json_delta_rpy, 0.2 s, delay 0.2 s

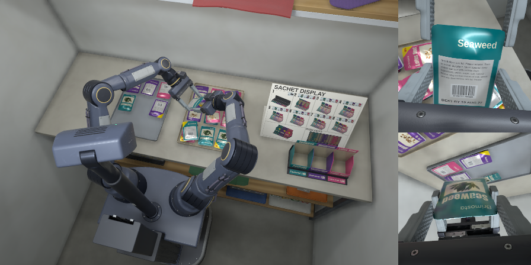R 468 -124 255, 29 69 -67, -92 39 0, 80. L 485 -83 225, -29 -68 -67, -92 39 0, 79. Base. Camera -187 -321 1305, 43 15 -89, 22 -97 -5

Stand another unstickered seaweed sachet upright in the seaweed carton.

{"right": {"position": {"x": -0.3, "y": -2.1, "z": 2.1}, "grip": 0.71}, "left": {"position": {"x": 0.6, "y": 1.3, "z": 1.3}, "grip": 0.84}}
